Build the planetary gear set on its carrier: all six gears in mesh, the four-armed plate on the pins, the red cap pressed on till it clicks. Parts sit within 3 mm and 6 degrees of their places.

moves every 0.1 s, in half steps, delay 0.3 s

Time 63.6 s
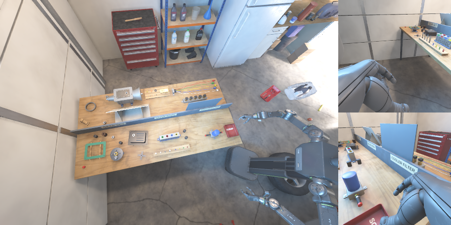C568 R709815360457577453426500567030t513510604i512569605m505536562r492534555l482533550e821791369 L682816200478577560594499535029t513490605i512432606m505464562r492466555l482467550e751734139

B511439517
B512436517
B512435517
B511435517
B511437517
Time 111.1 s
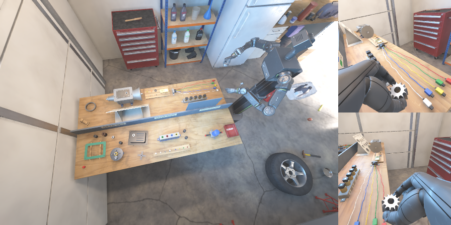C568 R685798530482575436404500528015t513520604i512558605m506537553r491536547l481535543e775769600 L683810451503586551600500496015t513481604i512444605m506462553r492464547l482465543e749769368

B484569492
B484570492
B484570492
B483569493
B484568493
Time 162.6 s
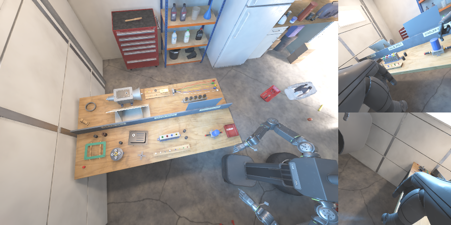C568 R677815279485594470407476471022t513515604i513564605m506536562r492534555l482533550e766787343 L666800198494593536573529438021t512484604i513437605m505464562r492466556l482467550e737767114

B482485504
B489491502
B496496501
B499494501
B499485503
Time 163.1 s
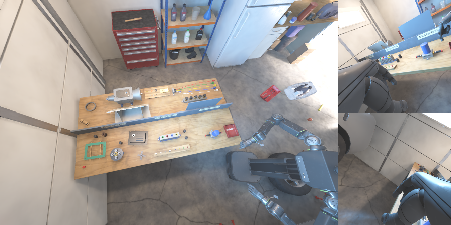C568 R694815288485594470408476468022t513515604i513564605m506536562r492534555l482533550e780787354 L685800207493593536575529440021t512484604i513437605m505464562r492466556l482467550e758767124

B497475504
B495466505
B494458506
B493451508
B493446509
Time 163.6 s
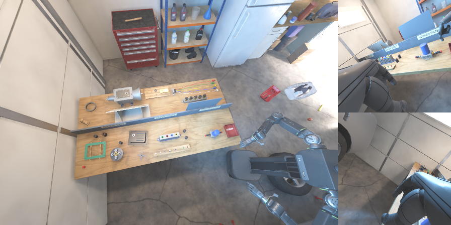C568 R695815292486595470408476467022t513515604i513564605m506536562r492534555l482533550e782787361 L686801210493593536575529441021t512484604i513437605m505464562r492466556l482467550e761767130

B492441510
B492437510
B492435510
B492435510
B492436511
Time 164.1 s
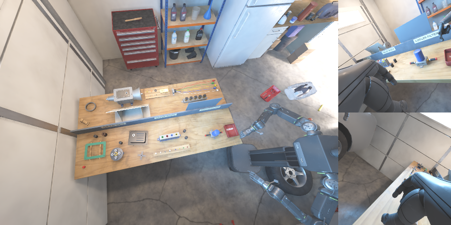C568 R700815316487594470409476465022t513515604i513564605m506536562r492534555l482533550e784787387 L693800234492593536577529443021t512484604i513437605m505464562r492466556l482467550e770767155

B492438510
B492442509
B493447508
B494453508
B495461507
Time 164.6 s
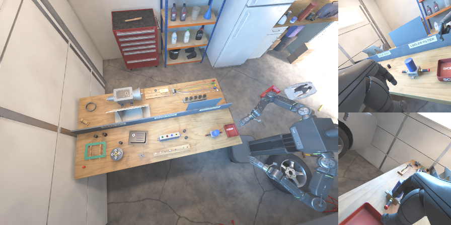C568 R704815347488594469411476461022t513515604i513564605m506536562r492534555l482533550e785787420 L701800265490593535579529446021t512484604i513437605m505464562r492466556l482467550e780767189

B496469505
B497477503
B498486502
hold
B500497501
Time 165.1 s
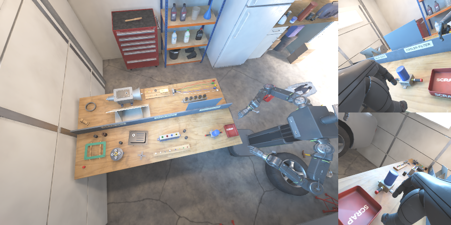C568 R706815368489594468412476459022t513515604i513564605m506536562r492534555l482533550e785787443 L705800286489593535581529448021t512484604i513437605m505464562r492466556l482467550e787767211

B500493502
B500486503
B500481503
B501475504
B501471505
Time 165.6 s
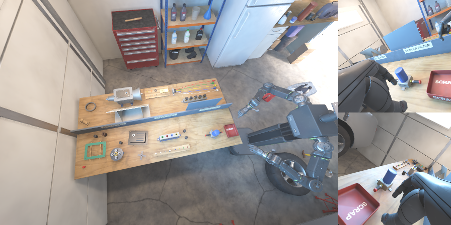C568 R706815371489594469412476458022t513515604i513564605m506536562r492534555l482533550e785787447 L705800288489593535581529449021t512484604i513437605m505464562r492466556l482467550e788767216

B501466506
B501462506
B501458507
B501454508
B502449509
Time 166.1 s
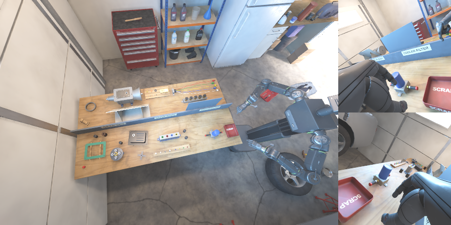C568 R704815383490594468413476457022t513515604i513564605m506536562r492534555l482533550e782787461 L705800301488593535582529450021t512484604i513437605m505464562r492466556l482467550e789767229

B502446509
B502443510
B502440510
B502437511
B502435511
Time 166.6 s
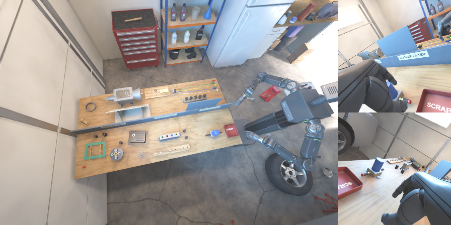C568 R701815405491594468414476454022t513515604i513564605m506536562r492534555l482533550e777787485 L705800323487593534583529453021t512484604i513437605m505464562r492466556l482467550e791767254

B503434512
B503432512
B502431512
B502430512
B503430512
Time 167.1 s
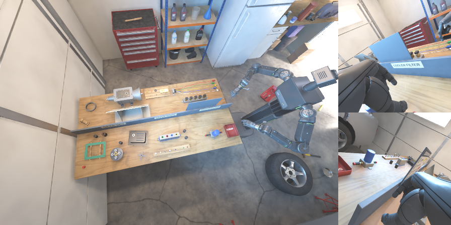C568 R696815434492594468416476451022t513515604i513564605m506536562r492534555l482533550e768787517 L703800353486593534585529456021t512484604i513437605m505464562r492466556l482467550e792767287

B503430512
B502430512
B502431512
B502432512
B503434512
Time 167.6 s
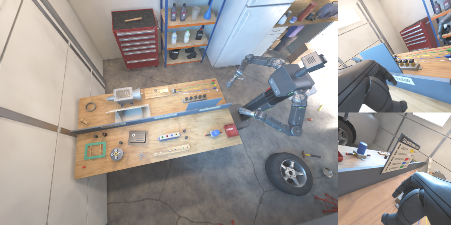C568 R689815466494594467419476447022t513515604i513564605m506536562r492534555l482533550e756787552 L699800385484593533587529460021t512484604i513437605m505464562r492466556l482467550e791767323

B503436511
B502439510
B502442510
B502444510
B502447509
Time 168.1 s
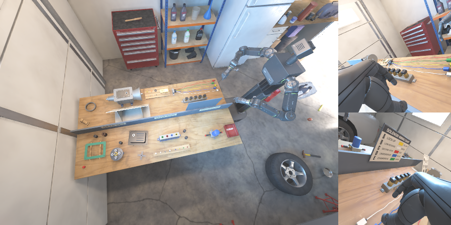C568 R680815497495594467421476443022t513515604i513564605m506536562r492534555l482533550e744787585 L695800416483593532589529464021t512484604i513437605m505464562r492466556l482467550e789767358

B501451508
B501456508
B501460507
B501464506
B501468506
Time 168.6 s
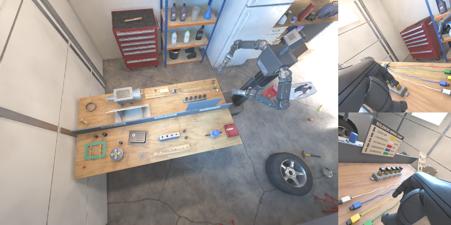C568 R672815521496594467423476440022t513515604i513564605m506536562r492534555l482533550e733787612 L690800441482593531590529467021t512484604i513437605m505464562r492466556l482467550e786767387

B501473505
B501478504
B500483503
B500489502
B500494501
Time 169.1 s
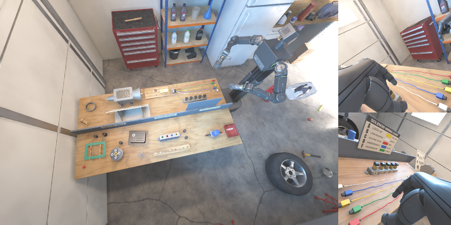C568 R667815536497594467425476439022t513515604i513564605m506536562r492534555l482533550e725787629 L686800457481593531591529469021t512484604i513437605m505464562r492466556l482467550e784767404

B501496501
B502492501
B503483503
B505473505
B507464506
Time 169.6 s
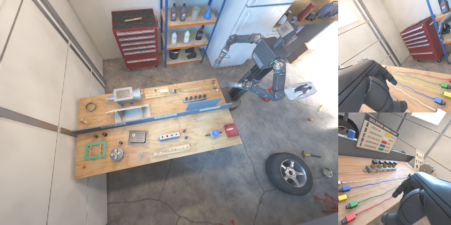C568 R665815541497594467425476438022t513515604i513564605m506536562r492534555l482533550e723787634 L685800461481593531591529470021t512484604i513437605m505464562r492466556l482467550e783767410

B509455507
B511448509
B512444510
B513440511
B513437511
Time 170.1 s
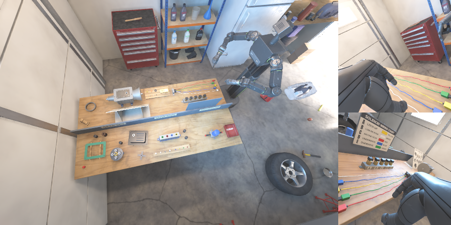C568 R658815553498594467426476437022t513515604i513564605m506536562r492534555l482533550e714786647 L679800473480593531592529472021t512484604i513437605m505464562r492466556l482467550e777767424

B513435512
B513436511
B513438511
B512441510
B511446510
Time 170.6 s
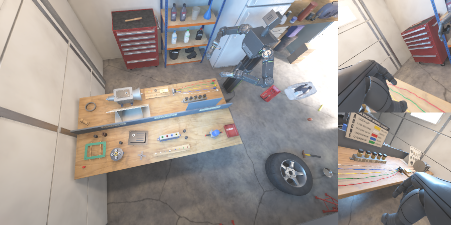C568 R641815577499594467429476434022t513515604i513564605m506536562r492534555l482533550e693787673 L666800498479593530593529476021t512484604i513437605m505464562r492466556l482467550e766767453

B510452509
B509460507
B507468505
B504477504
B502486503
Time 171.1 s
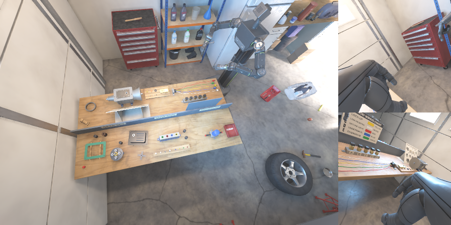C568 R625815599501594466432476431022t513515604i513564605m506536562r492534555l482533550e673787697 L652800522478593529594529479021t512484604i513437605m505464562r492466556l482467550e755767480

B502494501
B506496501
B513492503
B522485505
B530479506
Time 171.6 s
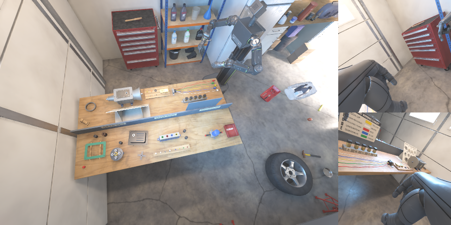C568 R619815607501594466433476430022t513515604i513564605m506536562r492534555l482533550e666787705 L647800530477593528594529480021t512484604i513437605m505464562r492466556l482467550e751767490

B537475507
B543471508
B548468509
B552466511
B554464511
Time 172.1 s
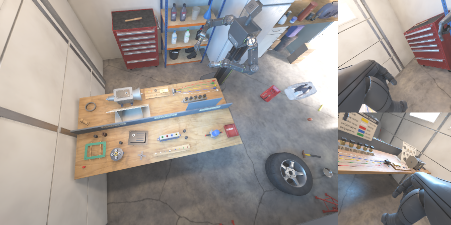C568 R604815607501594467434476429022t513515604i513564605m506536562r492534555l482533550e649787707 L634800531477593528594529482021t512484604i513437605m505464562r492466556l482467550e737767493

B555463511
B556463511
B555464511
B552465510
B547468509
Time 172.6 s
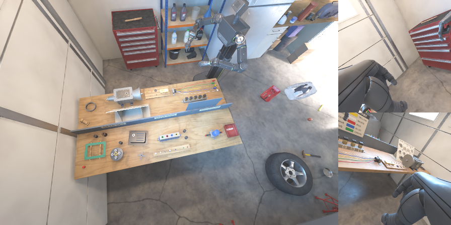C568 R571815607503594467437476426022t513515604i513564605m506536562r492534555l482533550e612787709 L603800532476593527595529486021t512484604i513437605m505464562r492466556l482467550e709767499

B542472509
B536476508
B530480506
B522485504
B513491503
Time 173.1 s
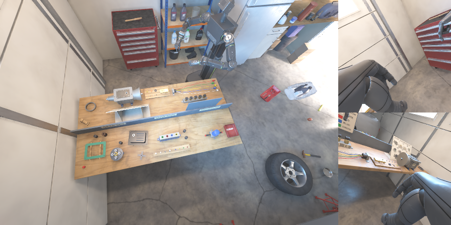C568 R538815607504594467440476424022t513515604i513564605m506536562r492534555l482533550e576787710 L574800533475593526595528490021t512484604i513437605m505464562r492466556l482467550e681767503

B505497501
hold
hold
hold
hold
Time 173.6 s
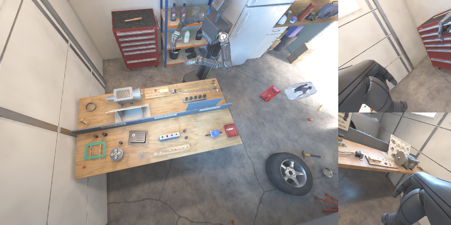C568 R526815607505594467441476423022t513515604i513564605m506536562r492534555l482533550e563786710 L563800533475593526595528491021t512484604i513437605m505464562r492466556l482467550e671767505

hold
hold
hold
hold
hold
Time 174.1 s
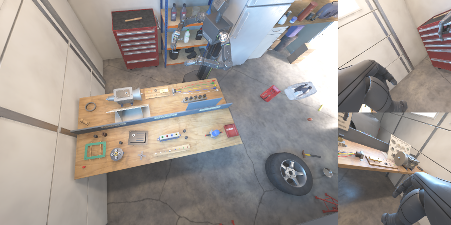C568 R527815606505594467441476423022t513515604i513564605m506536562r492534555l482533550e563787710 L564800533475593526595529491021t512484604i513437605m505464562r492466556l482467550e671767505

hold
hold
B501500500
B505499501
B510497502
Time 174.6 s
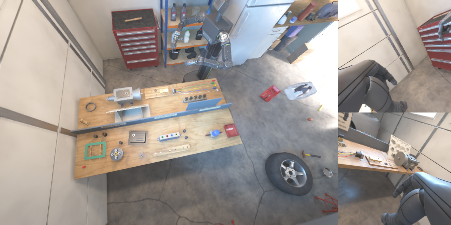C568 R527815606505594467441476423022t513515604i513564605m506536562r492534555l482533550e563787710 L564800533474593526595529491021t512484604i513437605m505464562r492466556l482467550e671767505

B515495503
B519494504
B524493504
B529492505
B534491506
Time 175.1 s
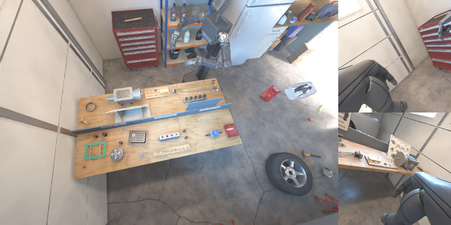C568 R524815605505594467441476423022t513515604i513564605m506536562r492534555l482533550e558787708 L561800532474593526595529491021t512484604i513437605m505464562r492466556l482467550e667767504

B538489507
B542488508
B545487509
B548486509
B551485509
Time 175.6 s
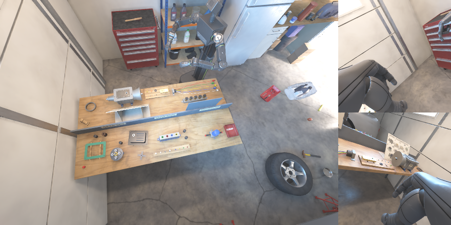C568 R507815598505594467443476422022t513515604i513564605m506536562r492534555l482533550e540787702 L546800526474593525596529493021t512484604i513437605m505464562r492466556l482467550e653767500

B554485510
B556485511
B558484511
B559483511
B560483511
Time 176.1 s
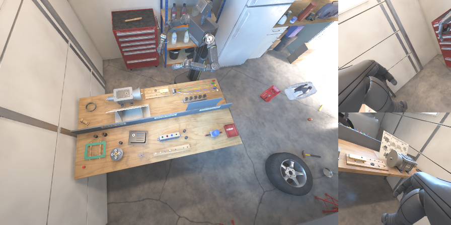C568 R481815587507594467446476420022t513515604i513564605m506536562r492534555l482533550e510787692 L522800516473593524596529497021t512484604i513437605m505464562r492466556l482467550e630767494

B561483511
B561483511
B560483511
B559483511
B558484511
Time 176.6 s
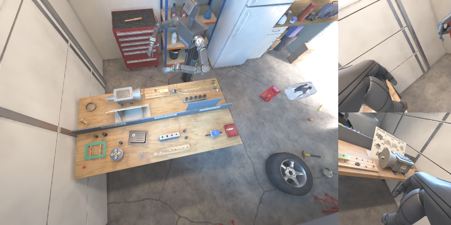C568 R450815571508594468449476417022t513515604i513564605m506536562r492534555l482533550e475787678 L495800502472593523596529501021t512484604i513437605m505464562r492466556l482467550e604767485

B557484511
B554485510
B552485510
B549486509
B546487508
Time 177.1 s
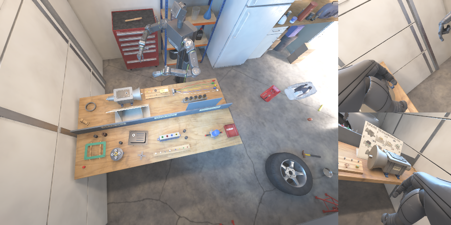C568 R420815555509594468453476415022t513515604i513564605m506536562r492534555l482533550e441787662 L467800487471593522596529505021t512484604i513437605m505464562r492466556l482467550e577767475

B542488508
B538489507
B534490506
B530492506
B526493505
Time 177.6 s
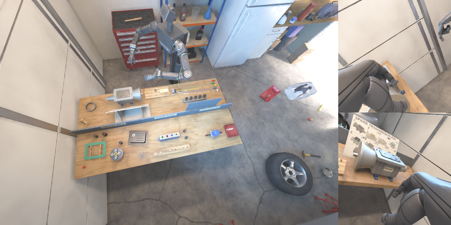C568 R396815540511594468455476414022t513515604i513564605m506536562r492534555l482533550e413787649 L446800475470593521595529508021t512484604i513437605m505464562r492466556l482467550e556767466

B521494504
B515495503
B510497502
B506498501
B503499500
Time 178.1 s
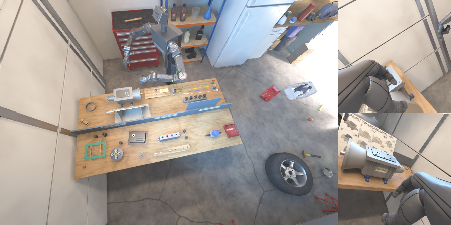C568 R383815531511594469457476413022t513515604i513564605m506536562r492534555l482533550e397787640 L433800467470593521595529510021t512484604i513437605m505464562r492466556l482467550e544767461

B505498501
B510496502
B516492503
B521490504
B527487505
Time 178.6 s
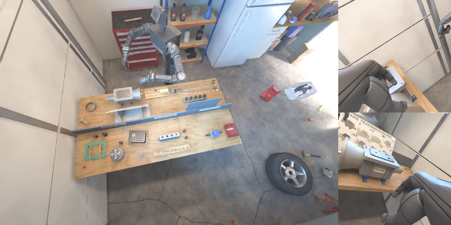C568 R380815530511594469458476413022t513515604i513564605m506536562r492534555l482533550e393787638 L431800465469593520595529511021t512484604i513437605m505464562r492466556l482467550e541767459

B532485505
B536483506
B540482507
B544480508
B548478508
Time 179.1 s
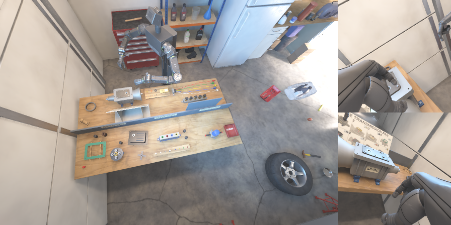C568 R367815524512594469459476412022t513515604i513564605m506536562r492534555l482533550e379787632 L419800460469593520595529512021t512484604i513437605m505464562r492466556l482467550e529767456

B551476509
B553475509
B555474510
B558474510
B559473510
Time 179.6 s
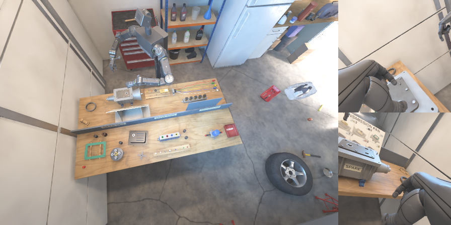C568 R343815512513594469462476411022t513515604i513564605m506536562r492534555l482533550e351787621 L397800450469593519595529515021t512484604i513437605m505464562r492466556l482467550e506767450

B559473510
B559473511
B559473510
B559473510
B557474510
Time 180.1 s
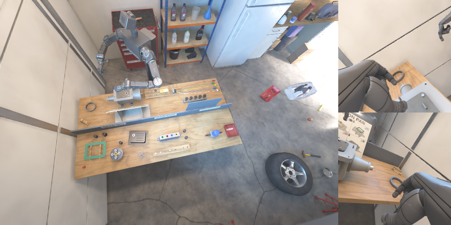C568 R312815496514594470465476409022t513515604i513564605m506536562r492534555l482533550e317787606 L368800437468593518594529519021t512484604i513437605m505464562r492466556l482467550e478767440

B555474510
B553475509
B550477509
B546479508
B543480507
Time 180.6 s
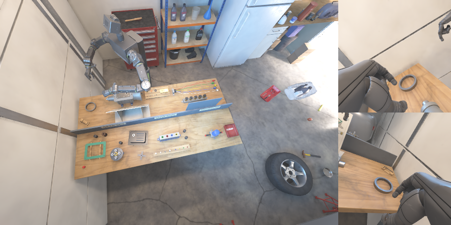C568 R282815479515594470469476408022t513515604i513564605m506536562r492534555l482533550e282787589 L340800422467593516593529522021t512484604i513437605m505464562r492466556l482467550e450767430

B539482507
B535484506
B530486505
B525489504
B519491504
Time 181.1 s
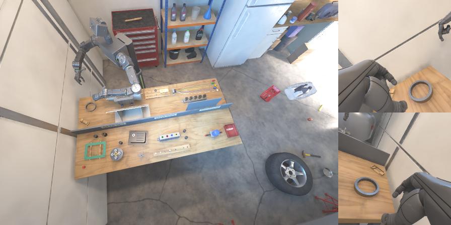C568 R258815465516594471471476407022t513515604i513564605m506536562r492534555l482533550e256787575 L319800410467593515592529525021t512484604i513437605m505464562r492466556l482467550e429767421

B514493503
B509496502
hold
hold
hold
